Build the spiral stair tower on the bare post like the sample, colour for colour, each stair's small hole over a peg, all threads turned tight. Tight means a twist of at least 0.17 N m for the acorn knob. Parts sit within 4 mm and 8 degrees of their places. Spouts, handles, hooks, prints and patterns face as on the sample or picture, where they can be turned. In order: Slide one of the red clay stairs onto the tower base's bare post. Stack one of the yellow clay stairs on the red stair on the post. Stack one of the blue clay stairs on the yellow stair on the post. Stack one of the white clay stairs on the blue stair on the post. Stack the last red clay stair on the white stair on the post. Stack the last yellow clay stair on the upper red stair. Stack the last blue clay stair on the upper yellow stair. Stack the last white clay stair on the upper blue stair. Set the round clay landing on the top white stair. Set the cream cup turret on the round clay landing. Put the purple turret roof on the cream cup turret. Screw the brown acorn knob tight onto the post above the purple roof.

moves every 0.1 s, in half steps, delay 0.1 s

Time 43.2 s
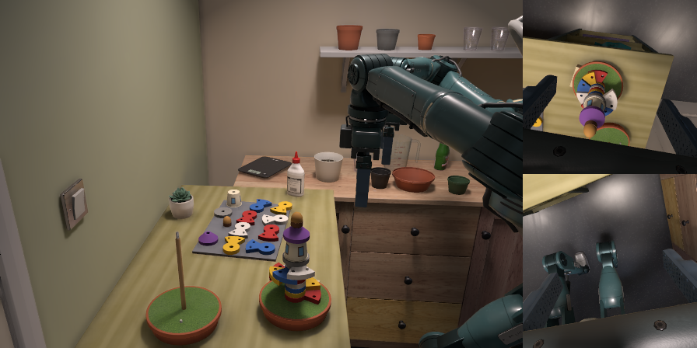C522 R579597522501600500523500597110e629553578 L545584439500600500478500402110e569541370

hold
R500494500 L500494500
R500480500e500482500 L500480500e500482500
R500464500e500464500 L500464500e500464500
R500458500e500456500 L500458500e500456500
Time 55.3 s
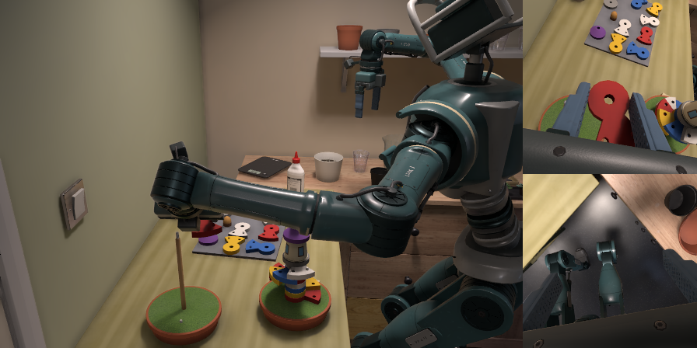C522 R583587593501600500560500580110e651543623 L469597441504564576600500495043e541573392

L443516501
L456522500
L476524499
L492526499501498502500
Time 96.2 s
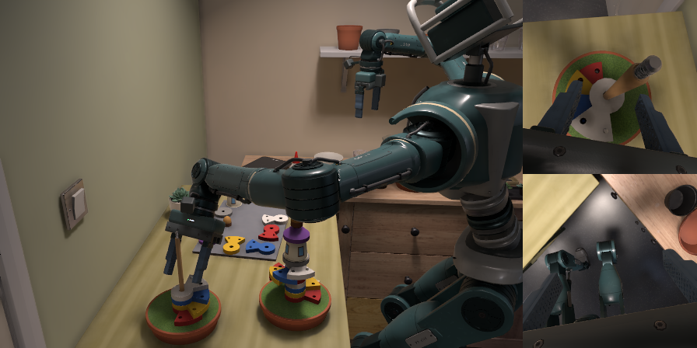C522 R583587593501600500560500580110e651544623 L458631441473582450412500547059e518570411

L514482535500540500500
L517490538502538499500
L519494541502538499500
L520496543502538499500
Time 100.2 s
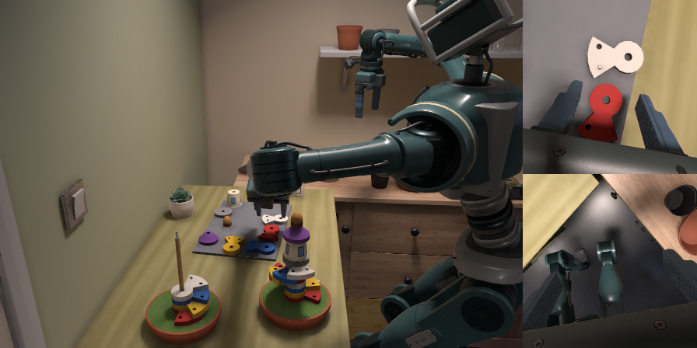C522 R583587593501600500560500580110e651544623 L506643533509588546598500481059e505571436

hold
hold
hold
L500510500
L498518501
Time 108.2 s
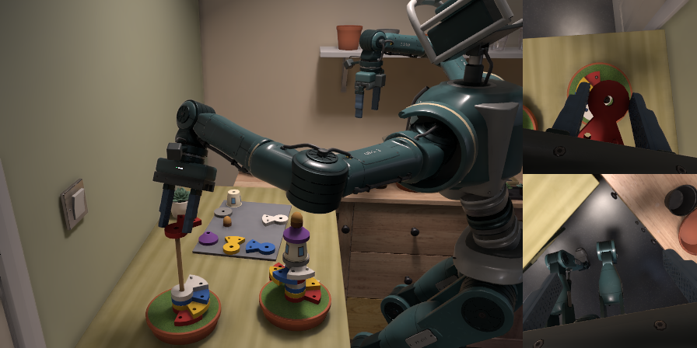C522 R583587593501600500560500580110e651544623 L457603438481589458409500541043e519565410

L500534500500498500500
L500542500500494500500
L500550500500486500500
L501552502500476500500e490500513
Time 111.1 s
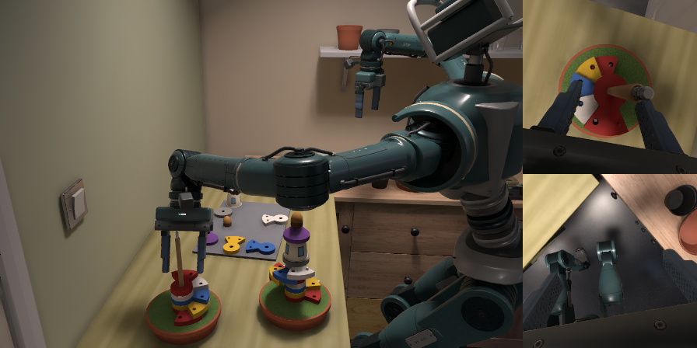C522 R583587593501600500560500580110e651544623 L459627442496588454400500509059e514567416

L526486562500538500500
L528500565500540500500
L527510566499540498500
L525516567499538498500e488492520
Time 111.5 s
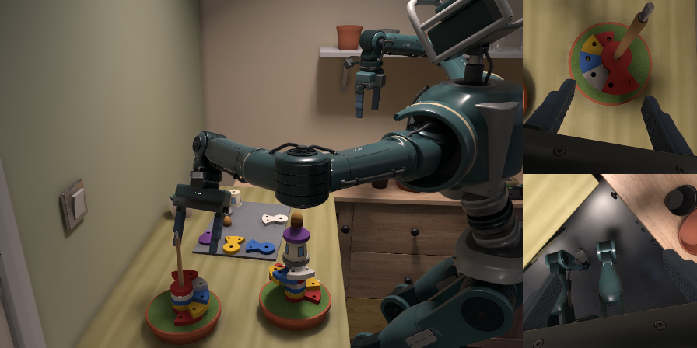C522 R583587593501600500560500580110e651544623 L464622455482588457407499536077e514566416

L525522567500538500500
L525526570500538500500
L524528569502538499500
L521530571502538499500
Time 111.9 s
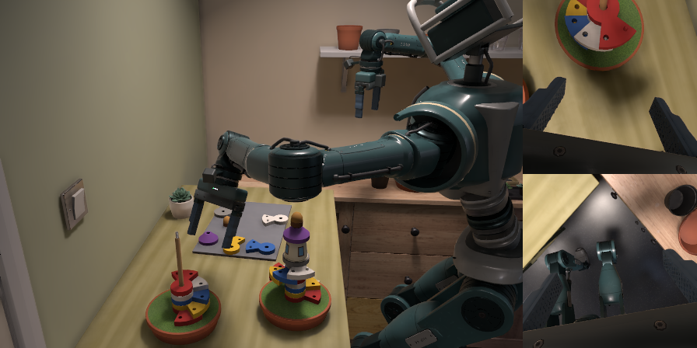C522 R583587593501600500560500580110e651544623 L469627469471588463421500561092e512566421

L521530571500540500500
L519532573500540500500
L516532572500538500500e482500544
L514532572500538500500
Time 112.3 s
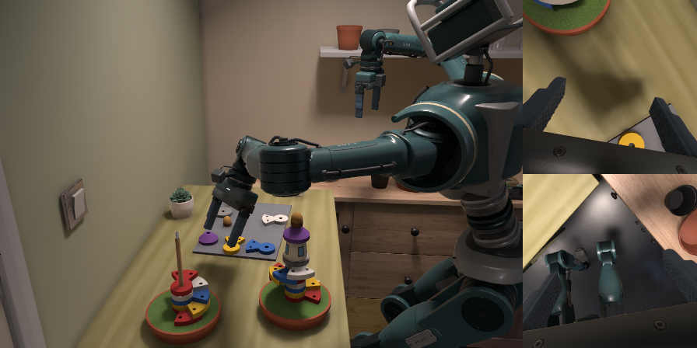C522 R583587593501600500560500580110e651544623 L473633485462588472442500581092e508567429

L512530573500538500500
L511530572502538499500
L508526566502536499500
L505520559501530502500
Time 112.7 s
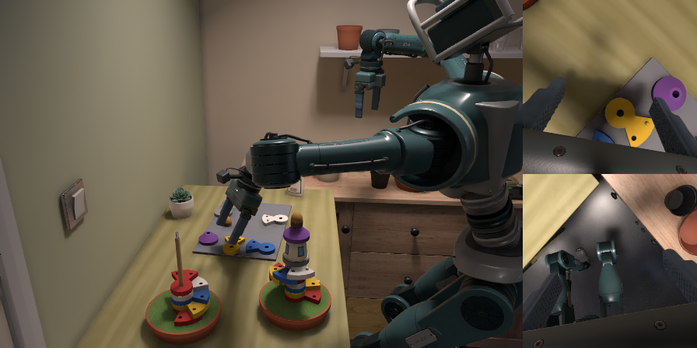C522 R583587593501600500560500580110e651543623 L476640500456588484467501594092e504568438

L503514544501522502500
L502508527500514500500
L500504513
hold
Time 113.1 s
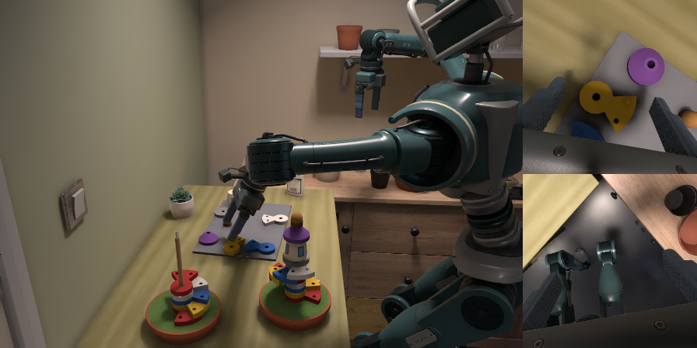C522 R583587593501600500560500580110e651543623 L476643510454588492484500599092e503569444

hold
hold
L500508500
L500518500
L500530500e498506510
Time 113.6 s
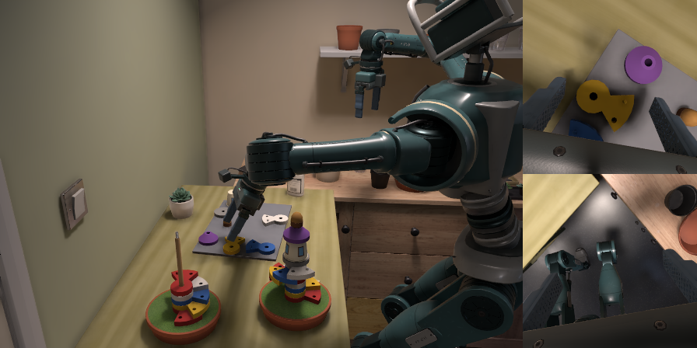C522 R583587593501600500560500580110e651543623 L476644511454588492484500599092e503570445

L501536502
L501534502500498500500
L500528500
L499520498
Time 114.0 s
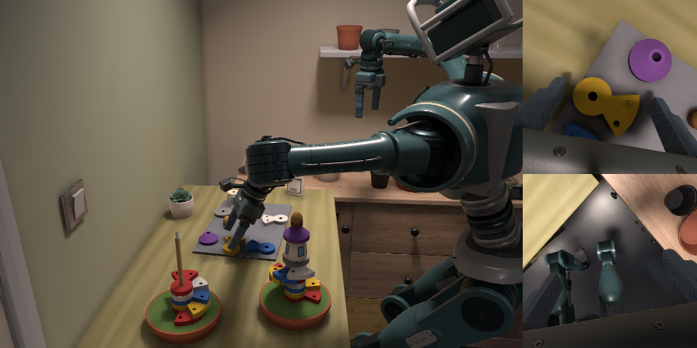C522 R583587593501600500560500580110e651544623 L476651511454588492483500599092e503572447

L500514500
hold
hold
L500500500
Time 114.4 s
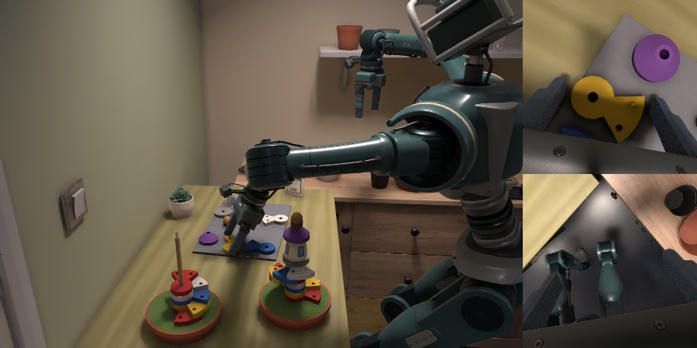C522 R583587593501600500560500580110e651544623 L476654511454588492483501599092e502574448

L500500500502500499475
hold
L500500500500500500500
hold
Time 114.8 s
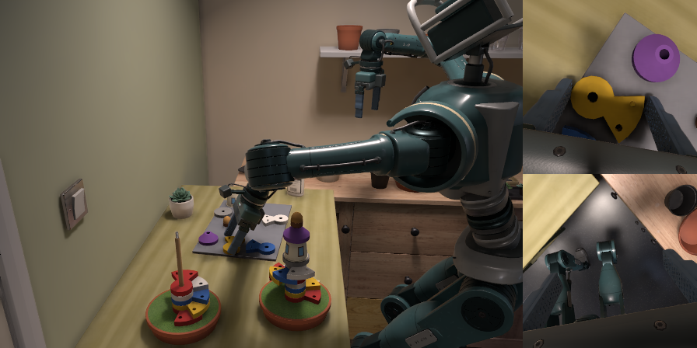C522 R583587593501600500560500580110e651544623 L476654511454588492483500599078e503574447

hold
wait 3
L499488498
L498470494500498500500
L493444482500490500500
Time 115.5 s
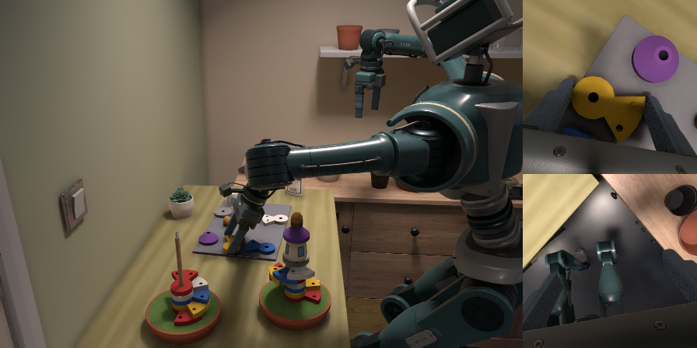C522 R583587593501600500560500580110e651544623 L476651510454588492483500598077e503573446

L487424466500482500500
L480414449500476500500e511462451
L477416433500470500500e514464452
L473422421498466501500
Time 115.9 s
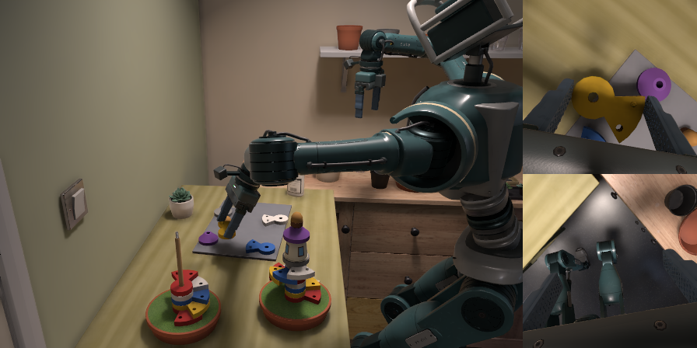C522 R583587593501600500560500580110e651544623 L473636502455588486469500595077e504567440

L473428415498466501500
L473432413500466500500
L474434410499464498500
L474438410499464498500
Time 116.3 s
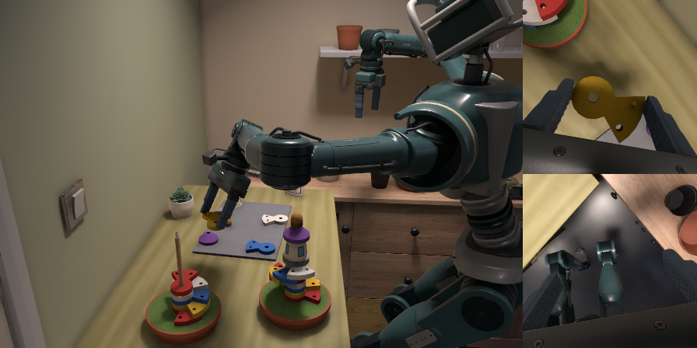C522 R583587593501600500560500580110e651544623 L468621484460589475446499584077e509563427

L475440408498464501500
L475440408498462501500
L475440408498462501500
L479444419500468500500
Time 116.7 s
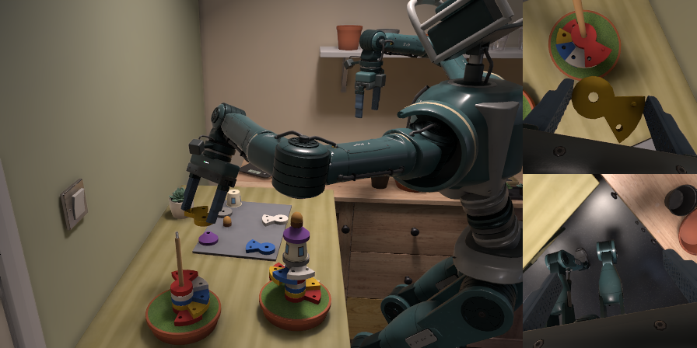C522 R583587593501600500560500580110e651544623 L463608464469588465425500567077e514562418

L483454430500474500500
L487466451498480501500
L491480471498488501500
L495490488
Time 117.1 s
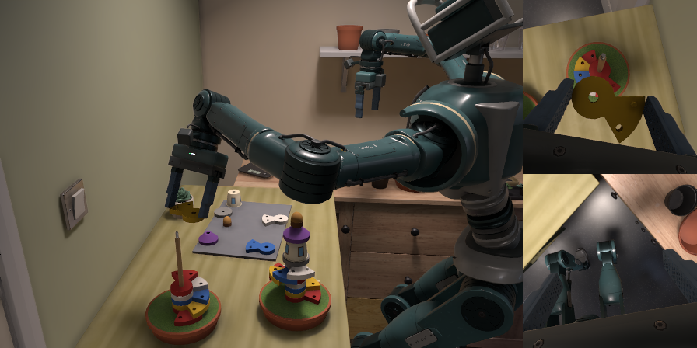C522 R583587593501600500560500580110e651544623 L460599450476588460414500552077e517562413

hold
hold
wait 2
L491500489
L481502477
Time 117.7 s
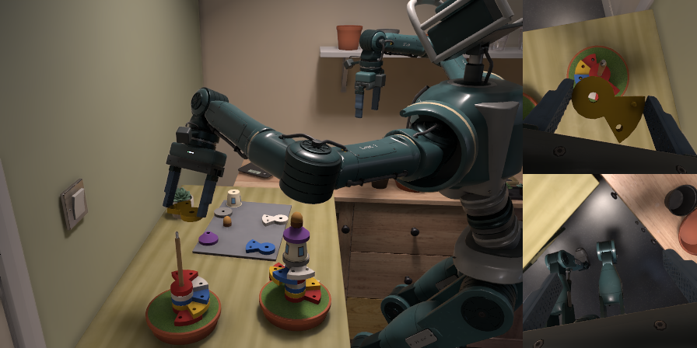C522 R583587593501600500560500580110e651544623 L460599450476588460414500552077e517562413

L472506464
L470510458500498500500
L477516467
L487520485
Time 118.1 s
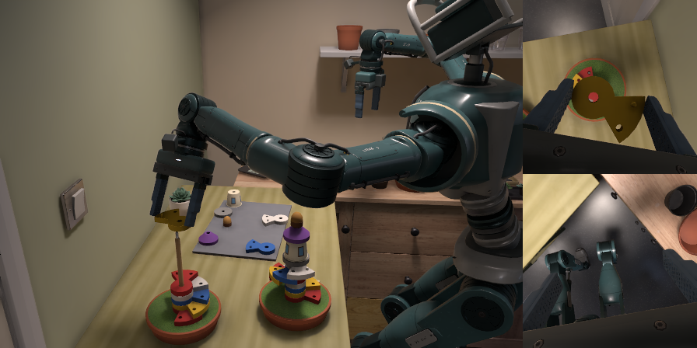C522 R583587593501600500560500580110e651544623 L454600442477588460414500551077e518563412

L496524495
L500528500
L500538500
L500548500
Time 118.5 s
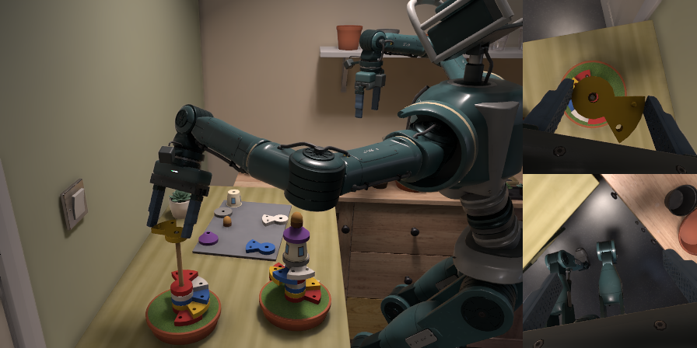C522 R583587593501600500560500580110e651544623 L453606441476588459414500551077e519565411

L500566500
Re500502500 L500580500e500506500
L500580500
L501566502
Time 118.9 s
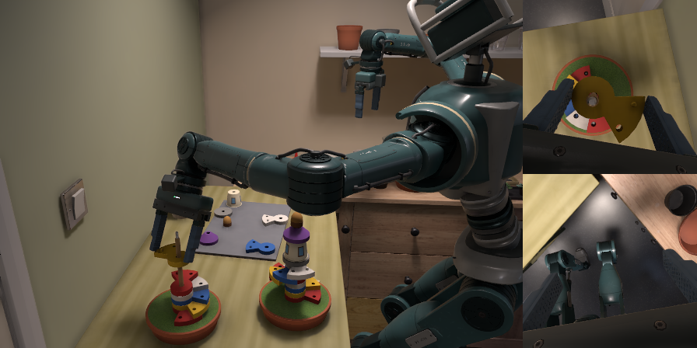C522 R583587593501600500560500580110e651544623 L453621441476588459414500551077e519566410

L500550500
L500534500
L500522500
L500516500
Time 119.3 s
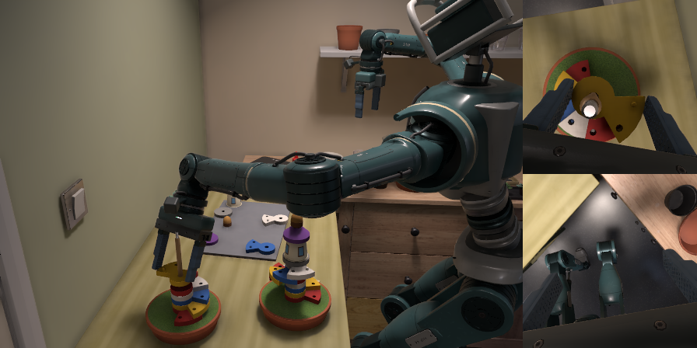C522 R583587593501600500560500580110e651544623 L453631441476588459414500551077e518568411

L500512500
L500510500
L500506500
L500502500500500500516
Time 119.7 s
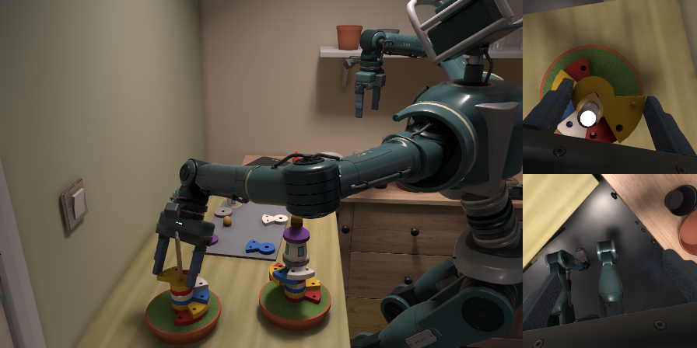C522 R583587593501600500560500580110e651544623 L453633441476588459414500551077e518568412

hold
hold
hold
hold
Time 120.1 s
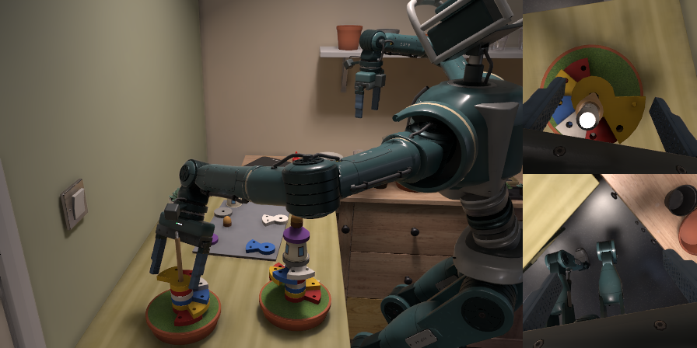C522 R583587593501600500560500580110e651544623 L453633441476588459414500551093e518568412

hold
L503488503
L506474508500502500500
L514454520500508500500
L526444533500516500500
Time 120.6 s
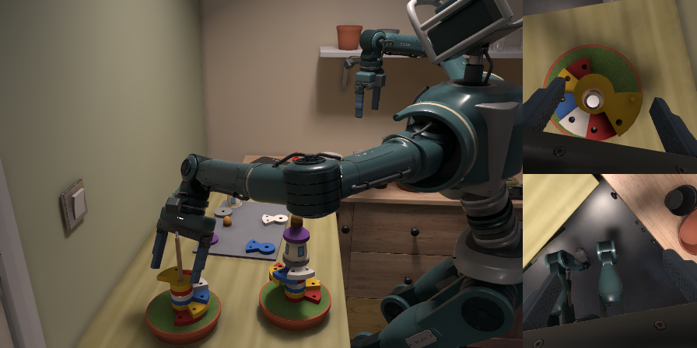C522 R583587593501600500560500580110e651544623 L454629442476588460415500552093e518568411

L539452553500524500500
L552472568500532500466
L558494579500534500500
L563512581499534498500e490494513
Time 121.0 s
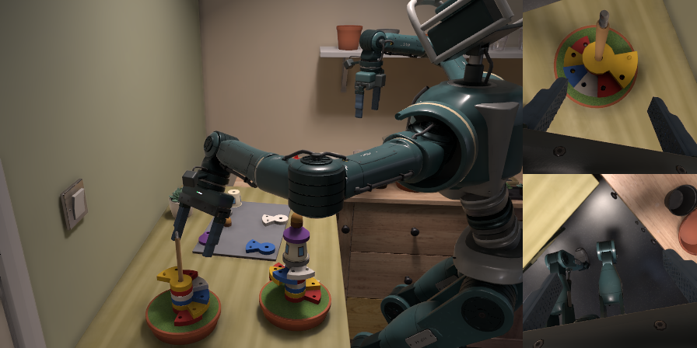C522 R583587593501600500560500580110e651544623 L463621454468588465426500568084e519567410

L562524583500534497500e484492521
L561530582502534499500e480494530
L561538582500534500500e476494536
L560540580500534500500e472498544
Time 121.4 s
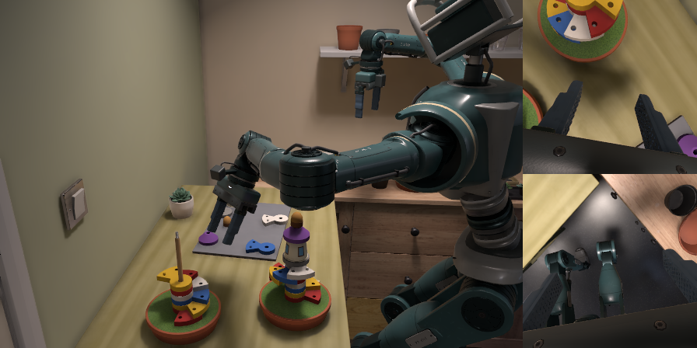C522 R583587593501600500560500580110e651544623 L476626472460588474445500584059e516566414

L560540580502532499500
L560540580502532499500
L560542580500534500500
L557542577500534500500
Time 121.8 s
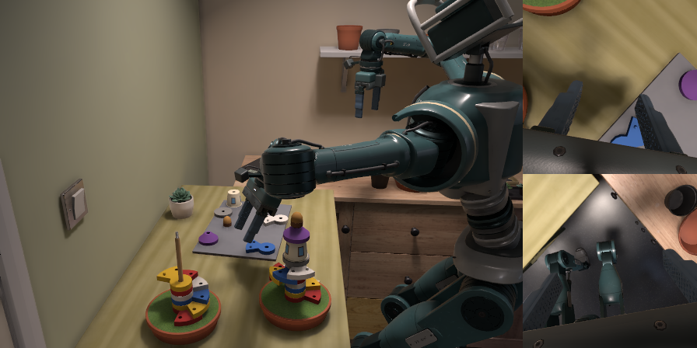C522 R583587593501600500560500580110e651544623 L490636492455588486471500596059e508567428

L552536568500530497500e477508566
L545530556500524497500e482504559
L532520538502518499500
L521514522500510500500
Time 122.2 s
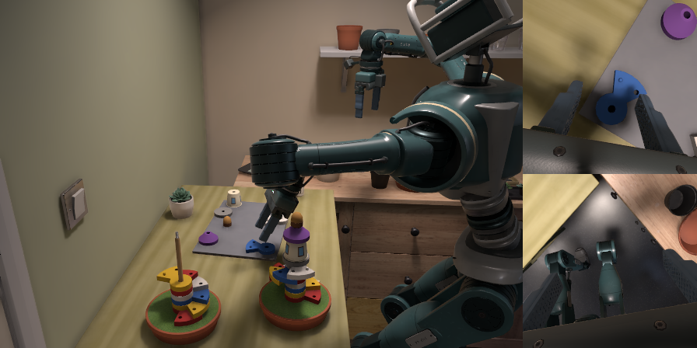C522 R583587593501600500560500580110e651544623 L498642504454588494487501599059e504568438

L511508509500504500500
hold
hold
hold
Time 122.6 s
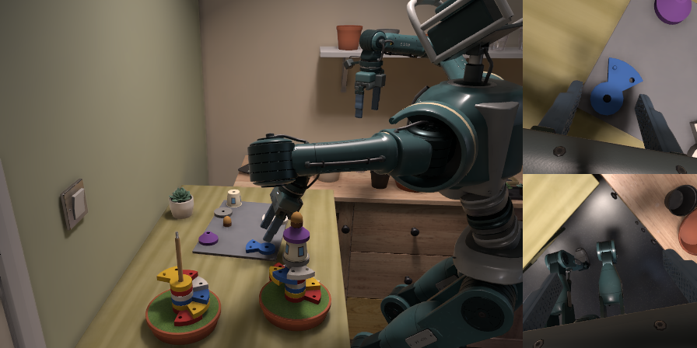C522 R583587593501600500560500580110e651544623 L500643505453588495491501600059e504569442

hold
L498508501
L500518503
L500530503
L500536503
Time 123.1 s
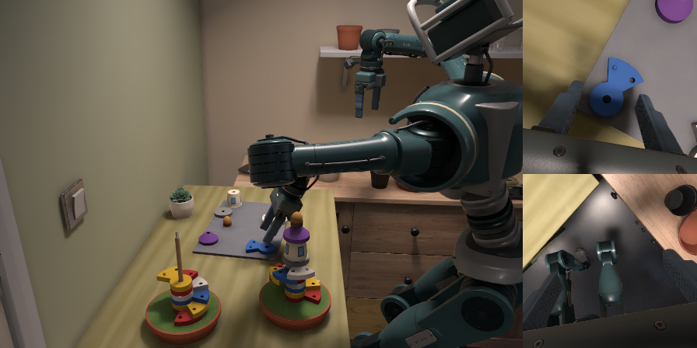C522 R583587593501600500560500580110e651544623 L500645506453588495490500600059e503570442

L501534502
L500526500
L500520500
L500514500
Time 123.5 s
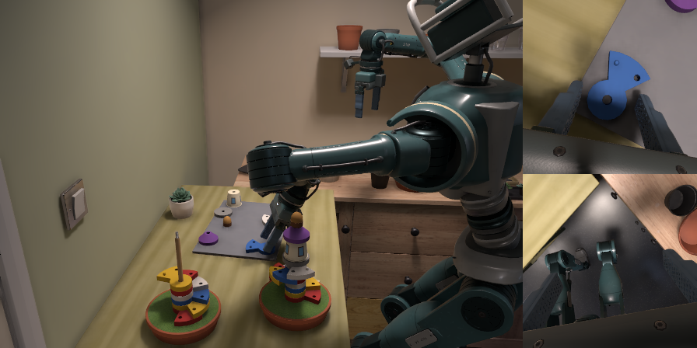C522 R583587593501600500560500580110e651544623 L500652506453588495490500600059e503574444

L500508500
hold
hold
L500500500501498502475
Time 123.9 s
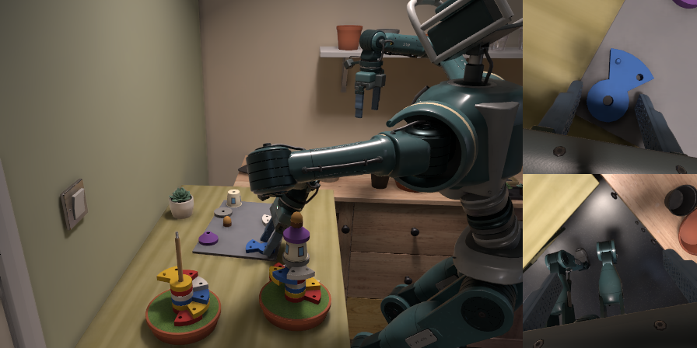C522 R583587593501600500560500580110e651544623 L500654506453588495490501600059e503575445

hold
L500500500500500500500
hold
hold
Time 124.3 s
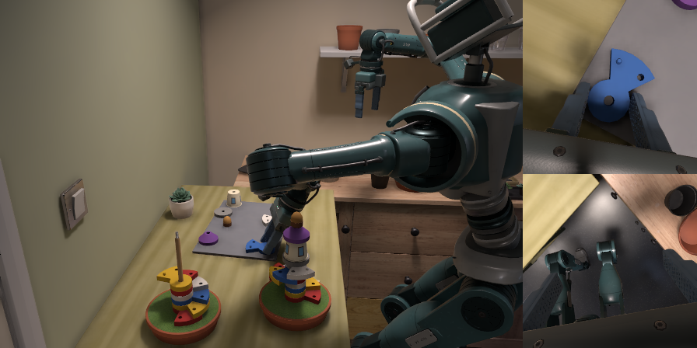C522 R583587593501600500560500580110e651544623 L500654506453588495490500599043e503575445

hold
L497486497500500500490e499484493
L494468492
L486444480500498500500
L476426468
